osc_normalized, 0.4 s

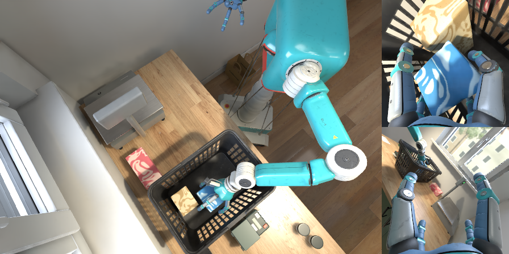R 343 12 369, 25 97 -7, 97 -25 1, 126, tips 0 -73 123, 72 0 123, 0 72 123, -72 0 123. L 297 725 157, 44 44 -78, 71 -71 0, 109, tips 0 61 123, 79 0 121, 0 -62 123, -75 0 122. Camera 382 718 1084, 4 -29 -96, -99 -14 0

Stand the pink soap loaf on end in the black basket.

[0.000, 0.000, 0.000, 0.000, 0.000, 0.000, -1.00, 0.000, 0.000, 0.000, 0.000, 0.000, 0.000, 0.000, 0.000, 0.000, 0.000, 0.000, 0.000, -0.007, -0.020, 0.148, 0.000, 0.000, 0.000, -0.75, 0.000, 0.012, 0.000, 0.107, 0.000, -0.075, 0.000, -0.009, 0.000, -0.126, 0.000, -0.082]
